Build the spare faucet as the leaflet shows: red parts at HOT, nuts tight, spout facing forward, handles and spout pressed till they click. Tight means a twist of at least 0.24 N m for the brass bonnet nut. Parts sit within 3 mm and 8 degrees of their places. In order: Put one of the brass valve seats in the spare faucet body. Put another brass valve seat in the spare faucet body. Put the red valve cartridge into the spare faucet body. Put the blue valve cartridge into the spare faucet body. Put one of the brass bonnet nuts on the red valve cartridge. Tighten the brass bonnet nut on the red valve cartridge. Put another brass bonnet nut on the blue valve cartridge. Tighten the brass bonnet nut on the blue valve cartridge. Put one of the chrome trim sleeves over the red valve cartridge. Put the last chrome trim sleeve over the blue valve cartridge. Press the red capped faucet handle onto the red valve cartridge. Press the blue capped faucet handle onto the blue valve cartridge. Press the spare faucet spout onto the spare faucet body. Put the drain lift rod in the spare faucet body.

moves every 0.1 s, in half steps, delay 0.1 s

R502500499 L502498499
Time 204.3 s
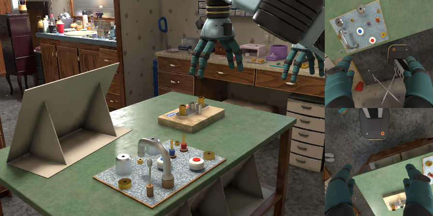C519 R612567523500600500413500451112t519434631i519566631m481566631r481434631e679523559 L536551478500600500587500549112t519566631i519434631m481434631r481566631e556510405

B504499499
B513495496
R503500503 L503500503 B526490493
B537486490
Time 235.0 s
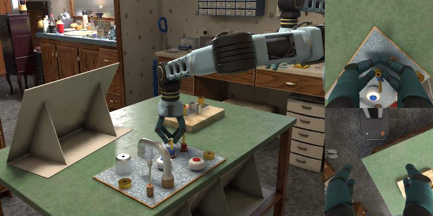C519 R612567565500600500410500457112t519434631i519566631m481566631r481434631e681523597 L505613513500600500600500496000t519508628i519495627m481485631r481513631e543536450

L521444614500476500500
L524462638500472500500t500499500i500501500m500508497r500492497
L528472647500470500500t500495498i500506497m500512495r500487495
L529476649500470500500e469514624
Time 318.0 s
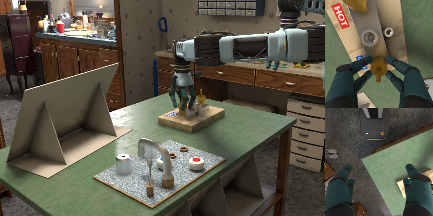C519 R612568565500600500410500457112t519434631i519566631m481566631r481434631e681523597 L517607574500600500559500419029t518522631i519478631m481478631r481522631e535542499

L502498499500366500500
L502498499500364500500
L504498499500364500500
L504498499500364502500
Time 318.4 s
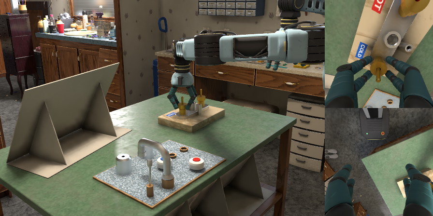C519 R612567565500600500410500457112t519434631i519566631m481566631r481434631e681523597 L518607574500600500599500484028t518522631i519478631m481478631r481522631e535541500

L502498499500364502500
L502498499501364502500
L502498499501364502500
L504498499502362500500
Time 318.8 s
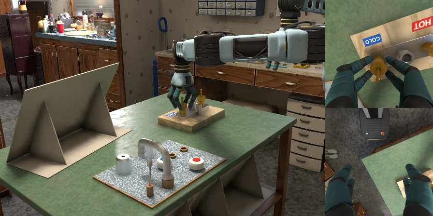C519 R612567565500600500410500457112t519434631i519566631m481566631r481434631e681523597 L518607574500600500578500562028t518522631i519478631m481478631r481522631e535542500

L504498499500362500500e501494502
L502498499500364500500
L502498499500364502500
L502498499500364502500
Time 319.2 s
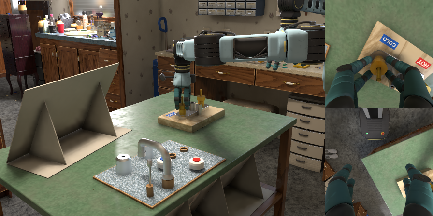C519 R612567565500600500410500457112t519434631i519566631m481566631r481434631e681523597 L518607574500600500495500600028t518522631i519478631m481478631r481522631e535541499

L502498499500364500500
L502498499500364500500
L504498499500364500500
L504498499500364502500
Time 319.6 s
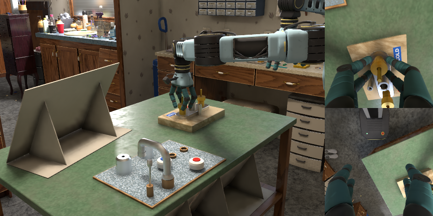C519 R612567565500600500410500457112t519434631i519566631m481566631r481434631e681523597 L518608573500600500430500571028t518522631i519478631m481478631r481522631e535542499

L504498499500364500500
L502498499500364500500
L502498499500368500500t500494500i500506500m500506500r500493500e501496502
L502498499500398500500t500496499i500504499m500504499r500495499
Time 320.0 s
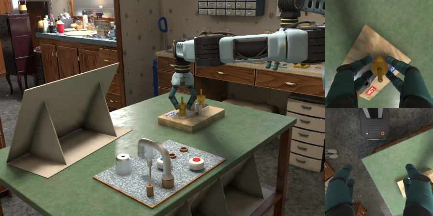C519 R612567565500600500410500457112t519434631i519566631m481566631r481434631e681523597 L518608574500600500400500496028t518522631i519478631m481478631r481522631e535542499

L502496499500434500500t500488496i500517494m500517494r500482493
L502498499500468500500t500495500i500505500m500504500r500499500
Lt500502501i500499501m500497501
Lt500493497i500511496m500512496r500486495
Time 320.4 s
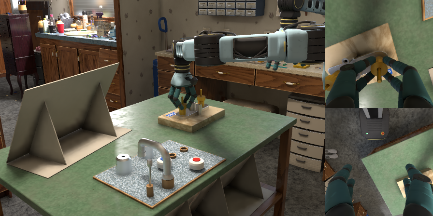C519 R612568565500600500410500457112t519434631i519566631m481566631r481434631e681523597 L517608574501600500414500449013t519515630i519486630m481485630r481516630e535542500

Lt500482491i500526486m500527486r500471485
hold
L504496499500508502500
L504496499500544502500t499486494
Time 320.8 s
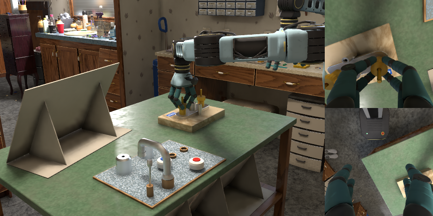C519 R612568565500600500410500457112t519434631i519566631m481566631r481434631e681523597 L518608574501600500414500448009t519513629i519488629m481487629r481514630e535542500

L504496499500586500500
L502496499500616500500
L502496499500628500500t499485492i500526484m500528484r500470482
L504496499500632500500t499483491i500529481m500531481r500467479
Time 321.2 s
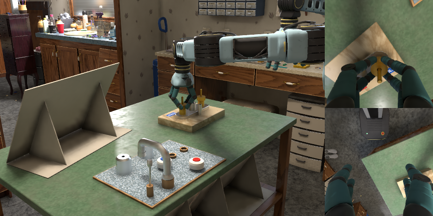C519 R612567565500600500410500457112t519434631i519566631m481566631r481434631e681523597 L518608573500600500401500487007t520511628i519488629m481487629r481514630e535542499

L504496499500632500500t499480489i500532478m500534478r500464476
L504496501500630500500t498482490
L504496501500630500500t498483490e500494506
L504496501498630501500
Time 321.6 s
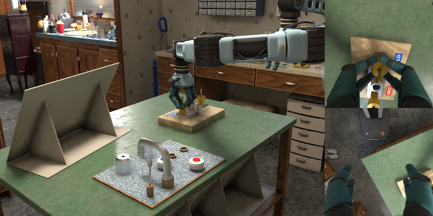C519 R612567565500600500410500457112t519434631i519566631m481566631r481434631e681523597 L518608573500600500422500562003t520508627i519489629m481488629r481514630e535542499

L504496501500632502500
L506496501500632502500
L506496501500628500500
L506496501500608500500
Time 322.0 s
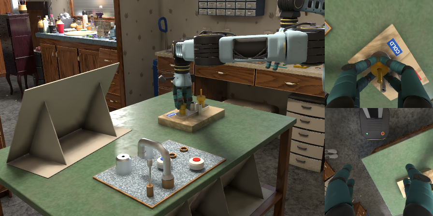C519 R612567565500600500410500457112t519434631i519566631m481566631r481434631e681524597 L517608573500600500491500600002t520508627i519489629m481488629r481514630e535542499

L506496500500588502500
L506496500500572502500
L506496500500568502500
L508496500500566500500
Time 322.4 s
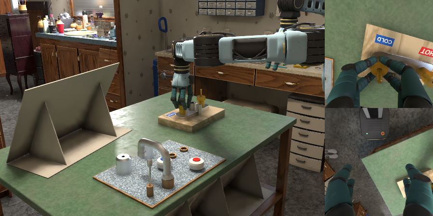C519 R612568565500600500410500457112t519434631i519566631m481566631r481434631e681524597 L517608573500600500548500588002t520508627i519489629m481487629r481514630e535542499

L508494500502566500500
L508494500502564500500
L508494500502564500500
L509494498500566500500e501494504
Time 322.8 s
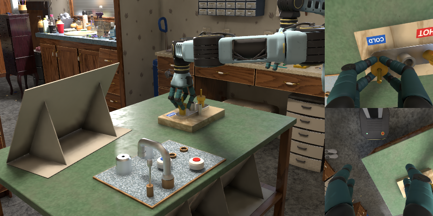C519 R612568565500600500410500457112t519434631i519566631m481566631r481434631e681524597 L517608573500600500578500562002t520508627i519489629m481487629r481514630e535542499

L509494498500566500500
L509494498500566500500
L509494498502566500500
L507494498502566500500
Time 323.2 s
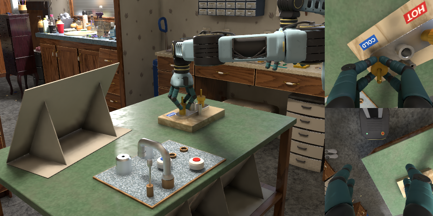C519 R612568565500600500410500457112t519434631i519566631m481566631r481434631e681523597 L517608574500600499596500527002t520507627i519489629m481488629r481514630e535541500

L507494498502564500500
L505496497500500500500
hold
Lt498490495
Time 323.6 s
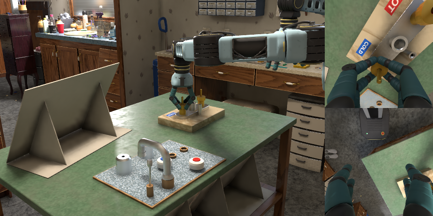C519 R612568565500600500410500457112t519434631i519566631m481566631r481434631e681523597 L517608574500600500600500502000t521503625i519490628m481488629r481515630e535542500

hold
hold
L505496497500500502500
L505496497500514502500
L505496497500526502500i500529480
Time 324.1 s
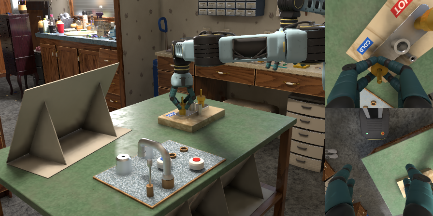C519 R612568565500600500410500457112t519434631i519566631m481566631r481434631e681523597 L517608574500600500600500506000t521503625i519491628m481488629r481515630e535542500

L505496497500524500500
hold
Lt498492495i500529481m500531480r500464477
hold
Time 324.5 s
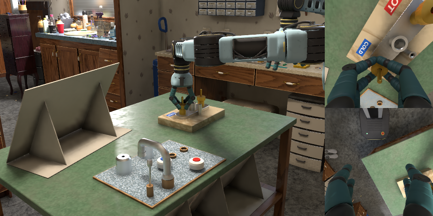C519 R612568565500600500410500457112t519434631i519566631m481566631r481434631e681523597 L517608574501600500600499494000t521501625i519491628m481488629r481515630e535542500

Lt497494496i500528482m500530481r500465478
L504496499500500500500
hold
hold
hold
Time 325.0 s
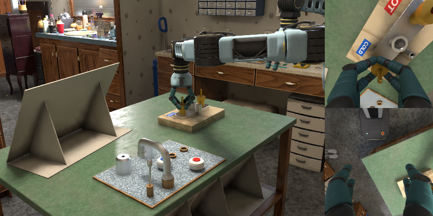C519 R612567565500600500410500457112t519434631i519566631m481566631r481434631e681523597 L517608574501600499600499495000t521501624i519491628m481488629r481516631e535542500

L504498499500500500500
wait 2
Lt497494496i500527482
Lt498495496i500525484m500528483r500466480
L505496497501496504500t499498498i500512493m500514493r500482492
L507496498501488504500t500502500i500498500m500499500r500501500
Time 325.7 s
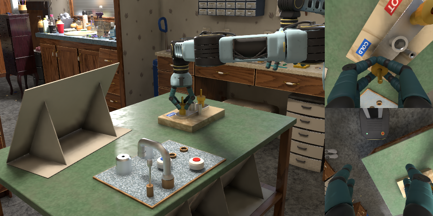C519 R612568565500600500410500457112t519434631i519566631m481566631r481434631e681523597 L517608574502600499600498495000t521502624i519491628m481488629r481516631e535542500

L507496498501486504500t500504500i500496500m500498500r500502500
Lt500506501i500495500m500496500r500504500
Lt499513504i500492501m500494500r500506500
Lt499517506i500491502m500492501r500507500
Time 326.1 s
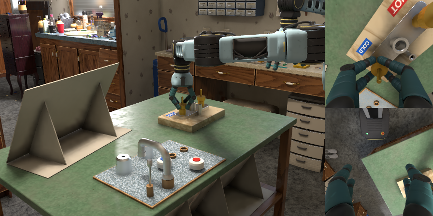C519 R612568565500600500410500457112t519434631i519566631m481566631r481434631e681523597 L517608574500600500600500501003t521505624i519486629m481484630r481519631e535542500

Lt497519506i500492502m500492501r500503500
Lt498512503i500496501m500496501r500499500
Lt499502501m500500501r500498500
L502492499m500501500r500499500
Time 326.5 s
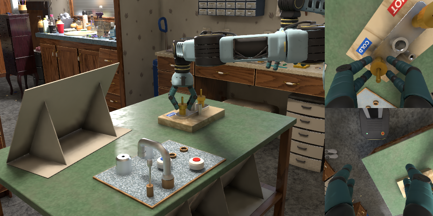C519 R612567565500600500410500457112t519434631i519566631m481566631r481434631e681523597 L517608574500600500600500502031t519525631i519478631m481476631r481524631e535542500

L504466499t500497500
L503438497
L500418492
L493414478
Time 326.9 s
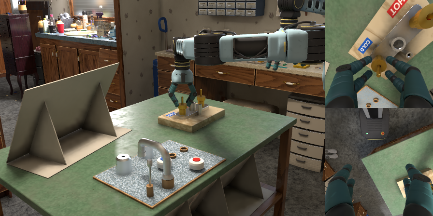C519 R612568565500600500410500457112t519434631i519566631m481566631r481434631e681523597 L517603574500600500600500502029t519523631i519478631m481477631r481523631e535540499

L479438445500498500500
L462468410t500508500i500492500m500492500r500508500
L447498380t500509500i500491500m500491500r500509500
L441516364498498500500
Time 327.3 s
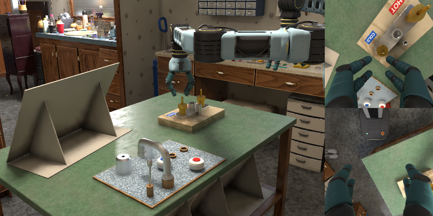C519 R612568565500600500410500457112t519434631i519566631m481566631r481434631e681523597 L514592566499600500600501502032t519524631i519476631m481476631r481524631e534537491

L439526357498496500500
L439528357
L439528357
L439526357498498500500
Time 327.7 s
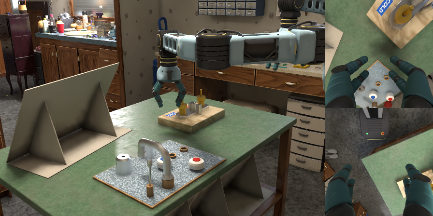C519 R612567565500600500410500457112t519434631i519566631m481566631r481434631e681523597 L501596538500600501600500504046t519531631i519469631m481469631r481531631e536538467

L437526355
L438526359500496500500
L444532375
L456536396
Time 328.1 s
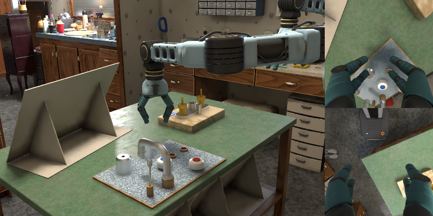C519 R612567565500600500410500457112t519434631i519566631m481566631r481434631e681523597 L491601516500600500600500505046t519531631i519469631m481469631r481531631e539538456

L474536432
L488532464
L497520487
L501510496
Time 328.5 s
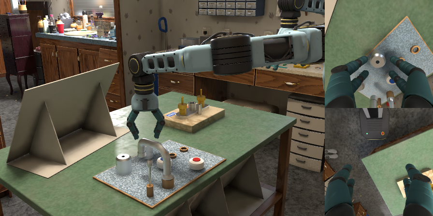C519 R612567565500600500410500457112t519434631i519566631m481566631r481434631e681523597 L485607502500600501600500506046t519531631i519469631m481469631r481531631e542537452

hold
hold
hold
L502516499
L502534500
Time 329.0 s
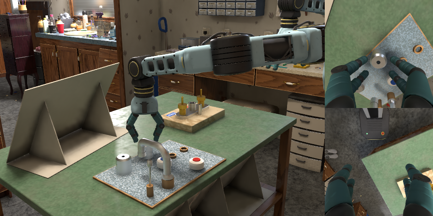C519 R612567565500600500410500457112t519434631i519566631m481566631r481434631e681523597 L485609502500600500600500506046t519531631i519469631m481469631r481531631e541537452

L500542500
L500536500t500494500i500505500m500506500r500494500
L502522500t500488500i500511500m500512500r500488500
L502510500i500511500
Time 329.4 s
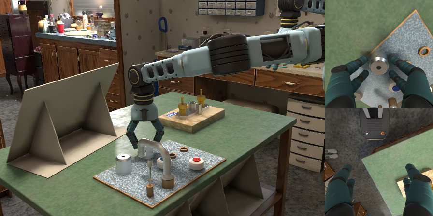C519 R612567565500600500410500457112t519434631i519566631m481566631r481434631e681523597 L484616502500600500600500506041t519528631i519471631m481471631r481529631e540538454

Lt500497499i500505499m500505499r500495499
Lt500495498i500510497m500511497r500491497
Lt500490496i500516494m500518493r500484494
Lt500489496i500517494m500519493r500483494
